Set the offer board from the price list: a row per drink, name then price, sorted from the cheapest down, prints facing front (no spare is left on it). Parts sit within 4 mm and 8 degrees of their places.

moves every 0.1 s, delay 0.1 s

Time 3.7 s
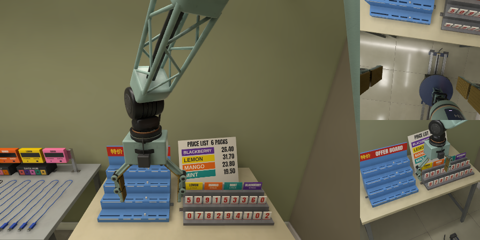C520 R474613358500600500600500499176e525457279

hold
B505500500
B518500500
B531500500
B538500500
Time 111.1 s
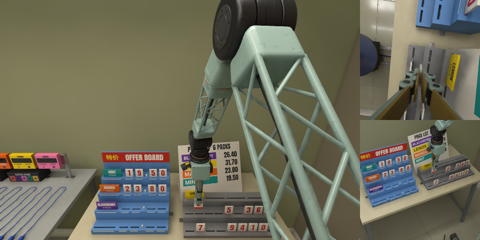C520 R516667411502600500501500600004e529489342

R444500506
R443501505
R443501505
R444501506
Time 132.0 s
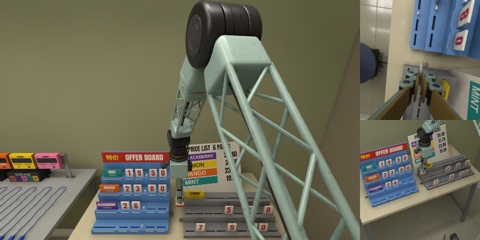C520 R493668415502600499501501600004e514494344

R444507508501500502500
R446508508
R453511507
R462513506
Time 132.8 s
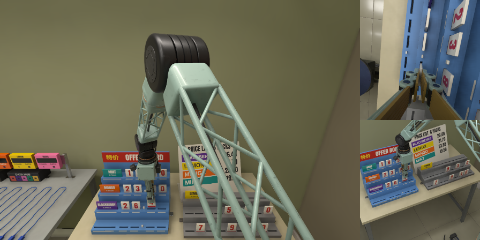C520 R460676420501600500501500600004e496505348

hold
hold
R499503500
R499506500
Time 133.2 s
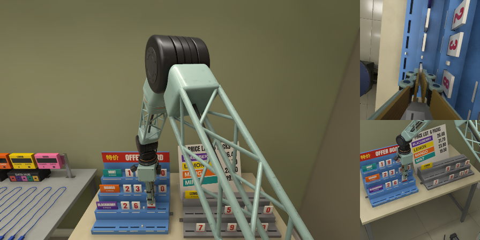C520 R460677420500600500501500600004e496506348

R499509500
R500511500
R500510500
R500507500
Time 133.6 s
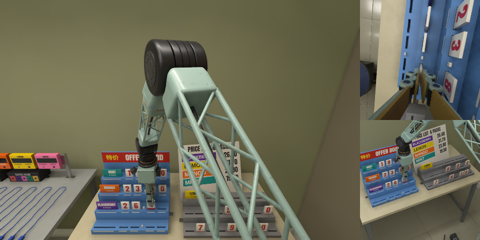C520 R460681420500600500501500600004e495508350

hold
hold
hold
R500500500500500500512
hold
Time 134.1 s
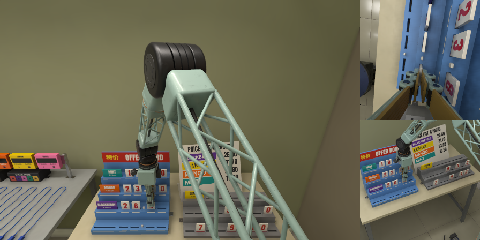C520 R460682420500600500501500600004e495508350

hold
hold
hold
hold
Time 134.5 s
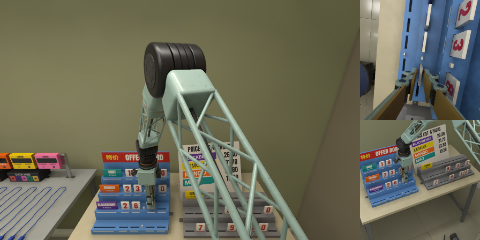C520 R460682420500600500501500600018e495508350

R500495500
R500487500
R504479499
R511474498
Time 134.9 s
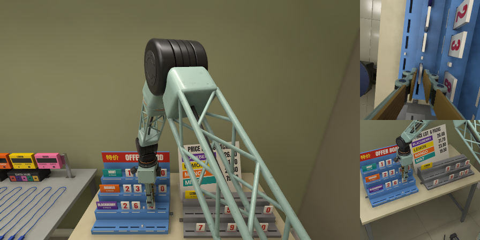C520 R461677420500600500501500600018e496505348

R525475497
R540483495
R550491495
R554496494
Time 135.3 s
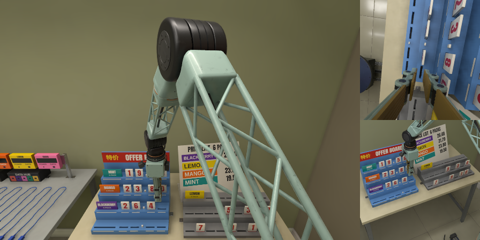C520 R476669418499600501501499600018e507497344

R555500493
R554503493
R554504493
R554505494
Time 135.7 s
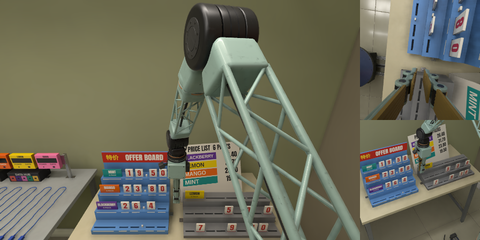C520 R500670415498600501501499600018e521492344

R555506494
R554506494
R554506494
R554506494
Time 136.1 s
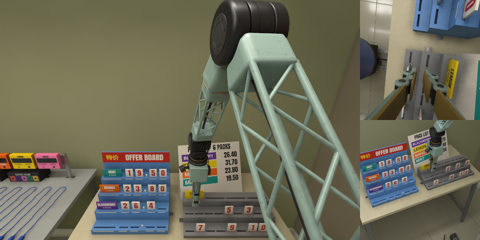C520 R524672412498600501501499600018e535490345

R555506493499500498506
R554506493
R554506494
R554507494
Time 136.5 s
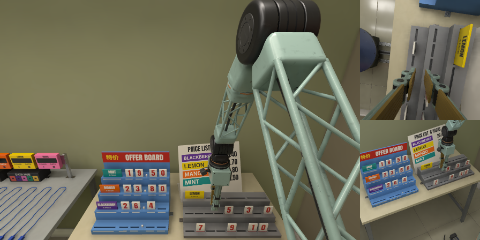C520 R549675409498600500501500600024e550490346

R554507494
R554507494500500498500
R555507493
R554508493
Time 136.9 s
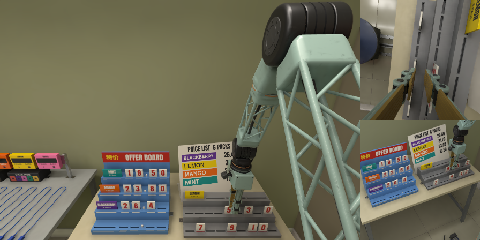C520 R572678406498600500501500600024e565491346

R554511494
R553514494
R550518494
R547524495
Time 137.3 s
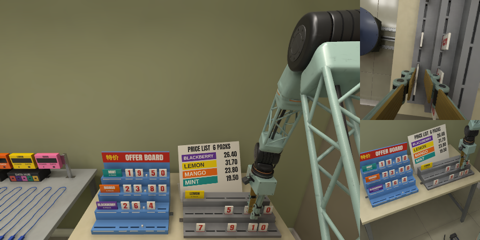C520 R595683402498600500501500600024e581496347

R536529497
R521531498
R509527499
R503522500
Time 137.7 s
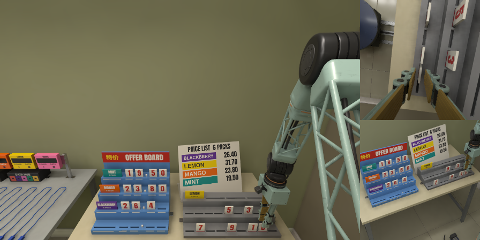C520 R606696401498600500501500600024e591505353

R500514500
hold
R500500500
hold
